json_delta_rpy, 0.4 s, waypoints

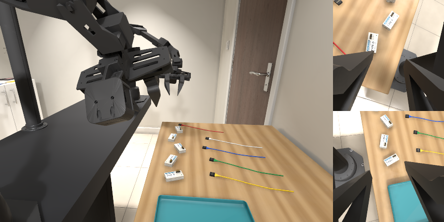R 321 -300 234, 22 58 -78, 96 0 28, 37. L 357 157 156, 0 -59 -81, -99 -13 10, 34. Camera 391 -637 337, -8 95 -32, 100 8 0

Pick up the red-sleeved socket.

{"right": {"position": {"x": 12.9, "y": 18.8, "z": -38.4}, "rotation": {"roll": -15.8, "pitch": -6.9, "yaw": 22.1}}, "left": {"position": {"x": -0.2, "y": 7.6, "z": -25.2}, "rotation": {"roll": 15.4, "pitch": -21.0, "yaw": -22.7}}}
